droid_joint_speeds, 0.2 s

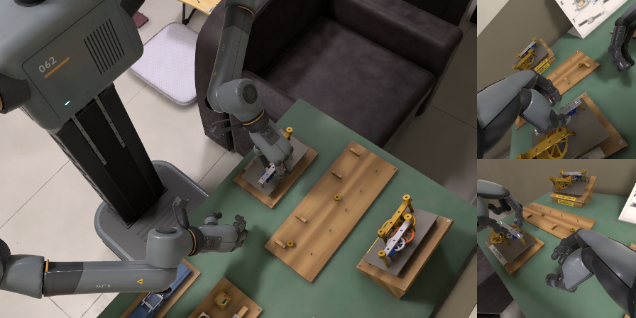R joints 30 46 -63 88 -91 29 -166, 441 19 63, -39 55 -74, 90 41 -16, 30, tips 17 23 123, 26 70 125, 6 70 125, -15 71 121. L joints 6 63 -54 128 0 -61 74, 446 187 94, 4 0 -100, -100 2 -4, 26, tips 17 -26 123, 25 -68 124, 6 -68 125, -13 -40 65. Torso joints 806. Base. Camera 793 -230 1158, -36 32 -88, 75 66 -7

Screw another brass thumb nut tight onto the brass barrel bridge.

[0.00, -0.01, 0.00, -0.02, 0.01, 0.00, -0.02, 0.69, 0.000, 0.000, 0.000, 0.000, 0.000, 0.000, 0.000, 0.000, 0.000, 0.000, 0.000, 0.000, -0.12, 0.13, -0.08, 0.16, -0.17, -0.01, 0.15, 0.73, 0.000, 0.000, 0.000, 0.000, 0.000, 0.000, 0.000, 0.000, 0.000, 0.000, 0.000, 0.000, 0.001, 0.000, 0.000, 0.00]
